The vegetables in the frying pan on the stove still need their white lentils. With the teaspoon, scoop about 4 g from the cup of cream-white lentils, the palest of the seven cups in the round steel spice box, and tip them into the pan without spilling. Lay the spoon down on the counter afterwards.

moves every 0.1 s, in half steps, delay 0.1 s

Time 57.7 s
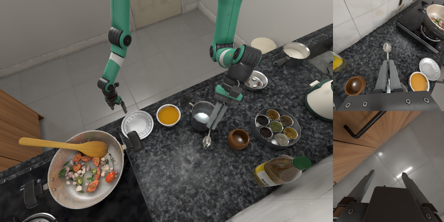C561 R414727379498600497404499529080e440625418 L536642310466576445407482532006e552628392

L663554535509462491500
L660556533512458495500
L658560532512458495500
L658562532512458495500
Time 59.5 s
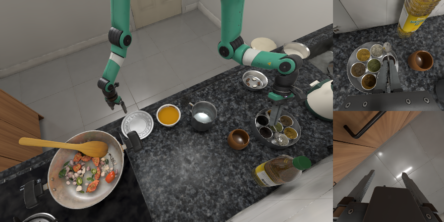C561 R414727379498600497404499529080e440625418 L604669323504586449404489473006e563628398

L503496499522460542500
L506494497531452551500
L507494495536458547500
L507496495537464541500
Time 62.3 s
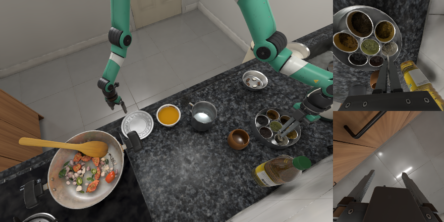C561 R414727379498600497404499529080e440625418 L612674314473592472532481407006e588609374

L501506514489556487500
L505504516488558489500
L506506517487556491500
L507506513487556491500
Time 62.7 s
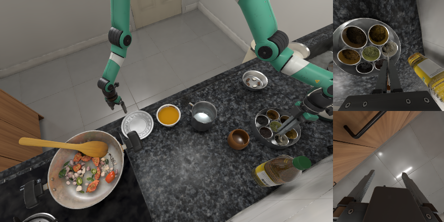C561 R413727379498600497404499529080e440625418 L613675317471592475498474404006e589609374

L506506510488554489500
L507504508488554489500
L509506509490554490500
L510506510489556491500
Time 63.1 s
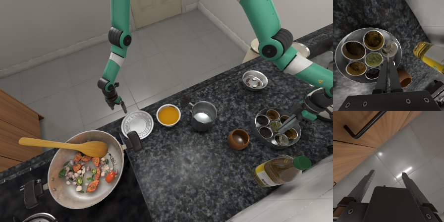C561 R413727379498600497404499529080e440625418 L614676319469593478465468412006e591606373

L511506509487552491500
L507508508484534484500
L497512510481514480500
L487514511477500476500
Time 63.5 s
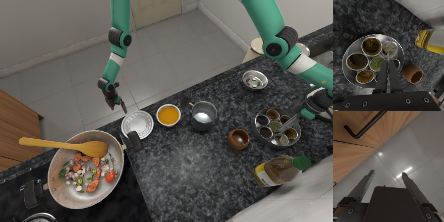C561 R414727378498600497404499529080e440625418 L615677320470593479441465428006e593604372

L484516512473494471500
L482520513466490467500
L481520510464490462500
L479518505466492458500
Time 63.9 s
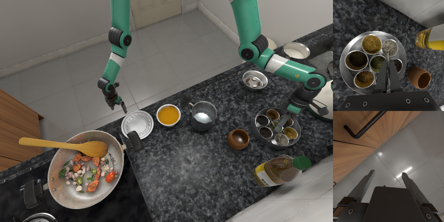C561 R414727379498600497404499529080e440625418 L613680322488592463436464432006e579619384

L486508501474506456500
L495500504481524455500
L504494509487532457500
L505490512490532460500
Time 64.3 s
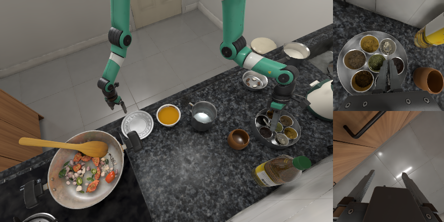C561 R413727379498600497404499529080e440625418 L611682323509586449424473441006e565628397

L502490513490528460500
L500490512488526459500
L503488511485524464500
L506484506481520473500
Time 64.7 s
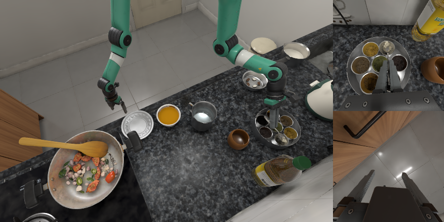C561 R414727379498600497404499529080e440625418 L611680325519579441410490457006e558629404

L508482502476518485500
L507482499476518489500
L506486501481514494500
L504490500
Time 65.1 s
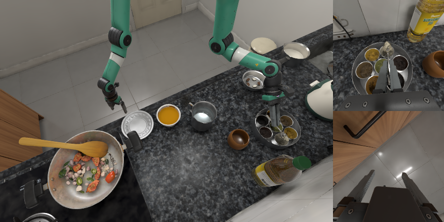C561 R414727379498600497404499529080e440625418 L612677326520568429405495469006e554630408

hold
hold
hold
hold
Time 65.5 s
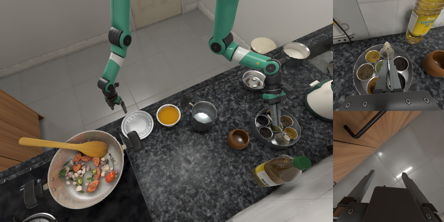C561 R414727379498600497404499529080e440625418 L613676326519566427404495471006e554630409

hold
hold
hold
hold
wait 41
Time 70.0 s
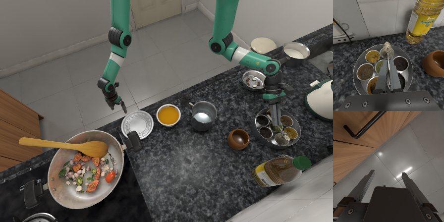C561 R414727379498600497404499529080e440625418 L613676326519566427405495471006e554630409

L491494500500502500500
L479488497500506500500
L460476494500512500500
L444466490500518500500
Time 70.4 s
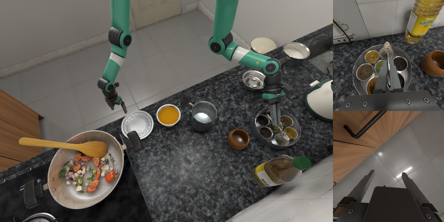C561 R414727379498600497404499529080e440625418 L612675325518566427404495472006e554630409

L424452485498526499500
L405442482498532499500
L384434479499538502500
L370428474499542502500
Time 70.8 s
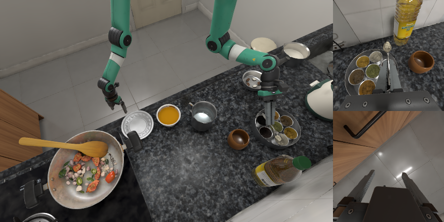C561 R414727379498600497404499529080e440625418 L600668323509566425401496485006e551630411

L362428472499546502500
L359432470499546502500
L357436469499546502500
L355438468499544502500
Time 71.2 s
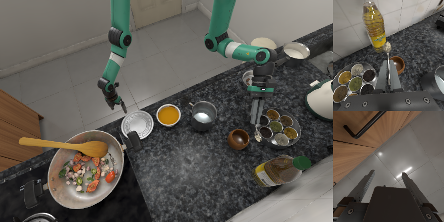C561 R414727379498600497404499529080e440625418 L577656319490566425401496510006e550630413

L354442467499544502500
L352448466499542502500
L351452463499540502500
L351456463499538502500
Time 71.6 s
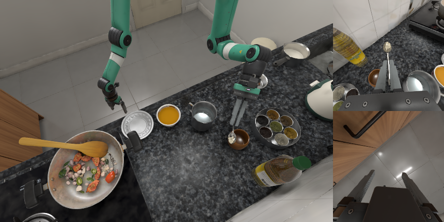C561 R414727379498600497404499529080e440625418 L552646313471566430406496534006e552630408

L351460463499538502500
L349464462501536503500
L349468462501534503500
L348470464499532502500
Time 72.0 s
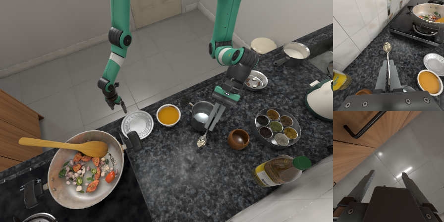C561 R414727379498600497404499529080e440625418 L526639307457566438416496554006e552629397

L348474464499530502500
L348478464499530502500
L349482462499528502500
L349484462500526500500
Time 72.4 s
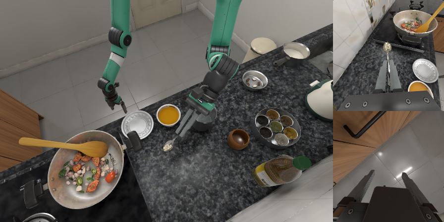C561 R414727379498600497404499529080e440625418 L500635301446566447427495568006e545625383

L351486463500526500500
L351488463500524500500
L363492467499522502500
L377494471499518502500
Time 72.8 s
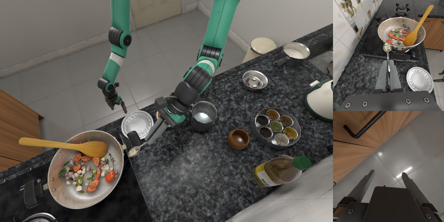C561 R413727379498600497404499529080e440625418 L474632294439566457439495579006e534616371

L401496477499516502500
L421496482499512502500
L448498487
L466500491499504502500
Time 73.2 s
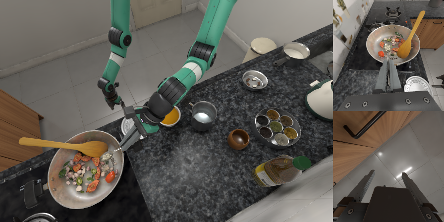C561 R413727379498600497404499529080e440625418 L455632290434566463447495585006e525607363

hold
L494500499500502500500
L498498499
hold
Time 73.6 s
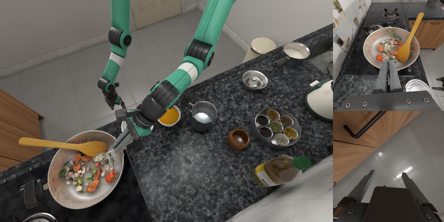C561 R414727379498600497404499529080e440625418 L451632289433565464449495586006e522604362

hold
hold
hold
hold
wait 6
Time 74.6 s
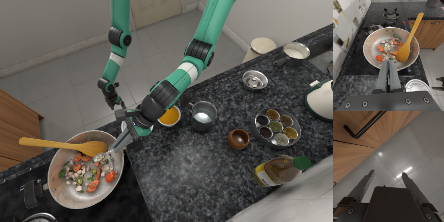C561 R414727379498600497404499529080e440625418 L451632289433565464449495586006e522604361

hold
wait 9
L497500501502498501500
L487502502516484509500
L474504506533466518500
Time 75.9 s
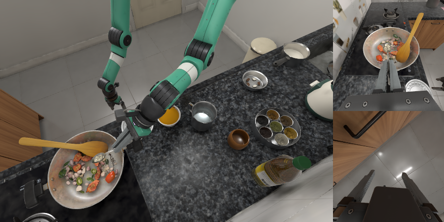C561 R414727379498600497404499529080e440625418 L451632289433565464449494586006e522604361

L458510509556444531500
L449516510573430538500
L443524508583418544500
L443526505588412547500
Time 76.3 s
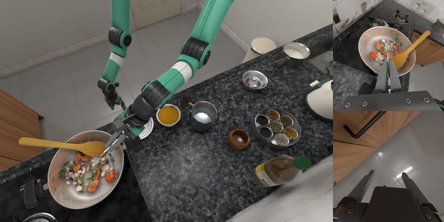C561 R414727379498600497404499529080e440625418 L444634290433565465429458556006e519602362

L451520502592408549500
L459508500593408551500
L468490492589410549500
L474478485587416546500
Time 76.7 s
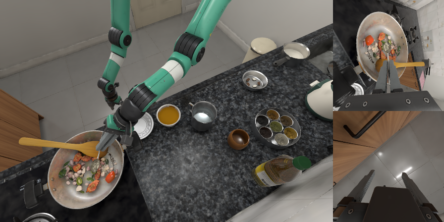C561 R413727379498600497404499529080e440625418 L435637290433565464436425483006e514597361

L479472479578424541500
L487474479569432536500
L492480482553446529500
L496486486537462520500
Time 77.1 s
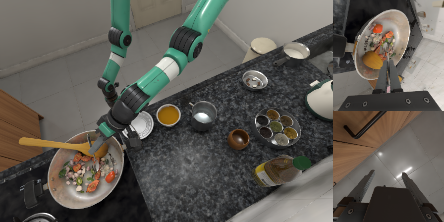C561 R414727379498600497404499529080e440625418 L432633287433566464475435428006e510590357

L498492492521480512500
L500498496
hold
hold
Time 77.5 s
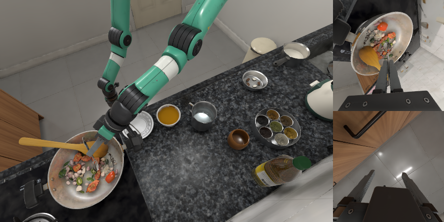C561 R414727379498600497404499529080e440625418 L431631286433565464489444418006e509586356

hold
hold
hold
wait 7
L512480511486514492500
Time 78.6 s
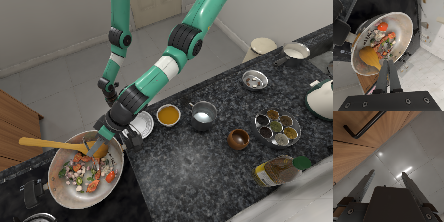C561 R414727379498600497404499529080e440625418 L431631286433565464489444418006e509586356

L530464524471528486500
L559458537455542478500
L588468544446548470500
L619484545440548464500
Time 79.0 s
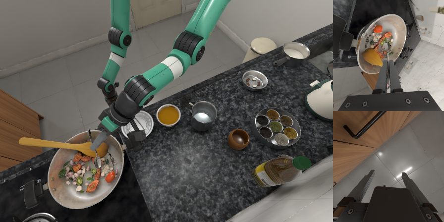C561 R413727379498600497404499529080e440625418 L437626290433565464470432433006e513595359

L649498545440544460500
L667516544445540456500
L678528541446538452500
L683536537450538450500
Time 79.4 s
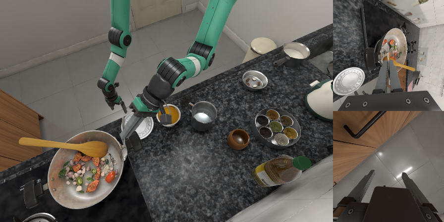C561 R414727379498600497404499529080e440625418 L463625298439566457440426470006e525612368

L685540534451538448500
L688542533457538446500
L691544530458538443500
L694546529464538441500
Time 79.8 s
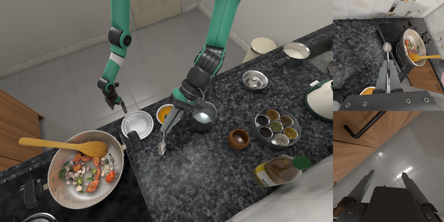C561 R414727379498600497404499529080e440625418 L495632304449570450417444506006e540622380

L695546528468538439500
L690546528477528446500
L683546528487512457500
L675548530499490472500
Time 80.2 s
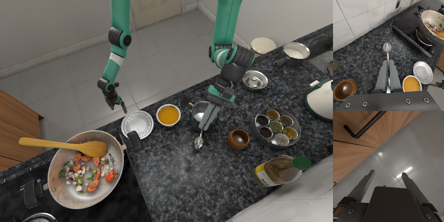C561 R414727379498600497404499529080e440625418 L528640309463575445408477532006e550627390

L667550533506472485500
L662552534511462492500
L660554533512458495500
L660558533512458495500
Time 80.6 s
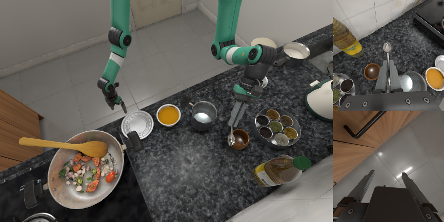C561 R414727379498600497404499529080e440625418 L557648314478579443403485517006e555629398

L659564531512458495500
L657568530512458495500
L654570528512458495500
L637562525509462496500
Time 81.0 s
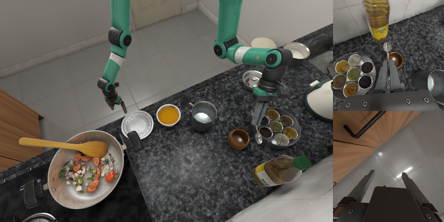C561 R414727379498600497404499529080e440625418 L584659320492584446401486492006e558629400

L612552521506470497500
L579538514505478496500
L550526509504486497500
L528514504
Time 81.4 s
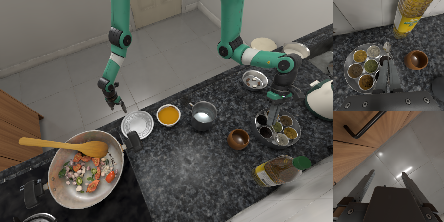C561 R414727379498600497404499529080e440625418 L602668323503586448404488475006e562628399

hold
hold
hold
L500500500
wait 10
L503500499513484518500
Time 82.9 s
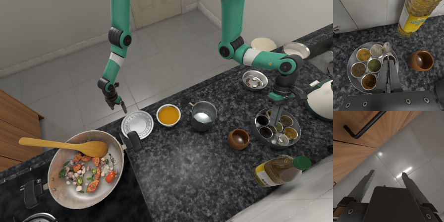C561 R414727379498600497404499529080e440625418 L604669323504586449404489473006e563628398

L504500500524468539500
L508500498533458548500
L511500497536458547500
L511504497537460541500
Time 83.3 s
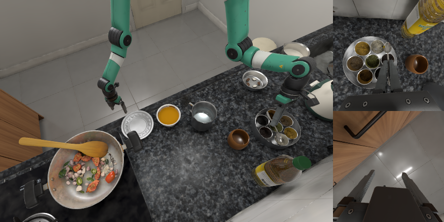C561 R414727378498600496404499529080e440625418 L605669323494592461415475454006e569625392

L515504494536462538500
L518506492536462538500
L521508491533464539500
L517510489528468536500
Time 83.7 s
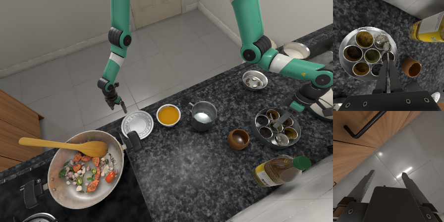C561 R413727379498600496404499529080e440625418 L608670322477595478436469430006e580617380

L513512489521472532500
L508514490516476529500
L506518494511484522500
L504522497
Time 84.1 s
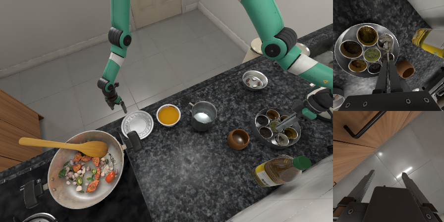C561 R413727379498600496404499529080e440625418 L610672320461591485455468417006e592604371

L505522498499500497500
L509518496492506489500
L515516494486510481500
L516516495480512475500
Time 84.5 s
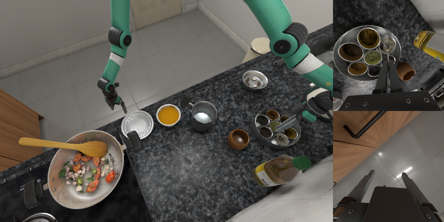C561 R413727379498600497404499529080e440625418 L611676319462591484455467417006e596598368

L510520503473516467500
L502524513467522461500
L497524521467530457500
L497522521470534456500
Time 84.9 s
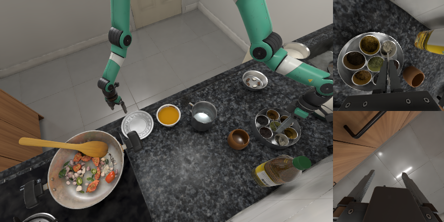C561 R413727379498600497404499529080e440625418 L613679320479594472439465429006e586612377

L500514516475530459500
L499510511480524466500
L500508509482518470500
L501508507483516472500
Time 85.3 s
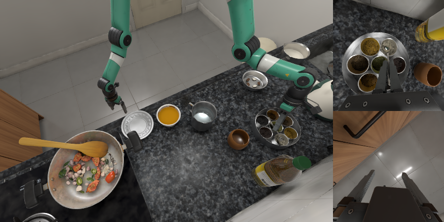C561 R413727379498600497404499529080e440625418 L613681323495592461421472446006e574623388

L502504505482516470500
L502500505481520464500
L500492509475522459500
L494484515469522458500
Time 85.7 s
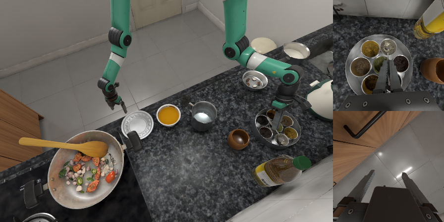C561 R414727379498600497404499529080e440625418 L613682324508587451411484457006e567627396

L497478514467518466500
L501478510470516476500
L508478502471516486500
L509480500474516493500
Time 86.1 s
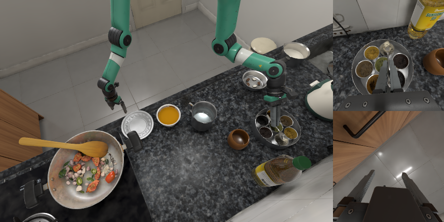C561 R413727379498600497404499529080e440625418 L613678326517574434405495470006e557630406

L507486499480512496500
hold
L501498498496502498500
hold
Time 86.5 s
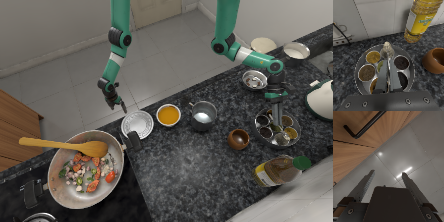C561 R414727379498600497404499529080e440625418 L614676326514565426403495477006e556630407

hold
hold
hold
L491494500500502500500
L480488498500506500500
